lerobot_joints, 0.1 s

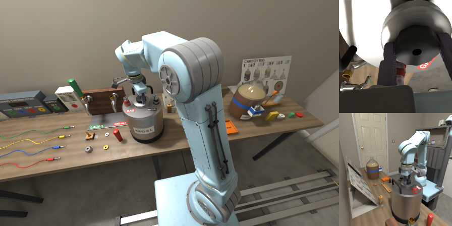R joints -31 22 -5 87 -23 85 69, 507 229 260, 0 -1 -100, -93 -37 0, 47. Torso joints 396. Camera 18 169 633, 67 -13 -73, -19 -98 0
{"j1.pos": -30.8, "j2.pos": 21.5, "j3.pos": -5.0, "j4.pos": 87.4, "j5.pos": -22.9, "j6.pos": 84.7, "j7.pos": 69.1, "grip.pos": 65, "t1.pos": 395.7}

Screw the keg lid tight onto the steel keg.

{"j1.pos": -31.2, "j2.pos": 21.4, "j3.pos": -5.6, "j4.pos": 87.6, "j5.pos": -22.7, "j6.pos": 84.7, "j7.pos": 71.6, "grip.pos": 52, "t1.pos": 395.6}
